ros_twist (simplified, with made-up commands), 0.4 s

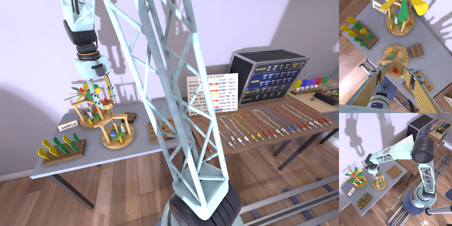R 688 -113 296, 0 0 -100, 2 -100 0, 58. Base. Camera 33 143 722, 48 -60 -64, -78 -62 0

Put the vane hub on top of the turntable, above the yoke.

twist: {linear: {x: 0.002, y: 0.001, z: -0.013}, angular: {x: 0.00, y: 0.00, z: 0.00}}
gripper: {position: 0.049}
cmd_vel: {linear: {x: 0.000, y: 0.000}, angular: {z: 0.000}}
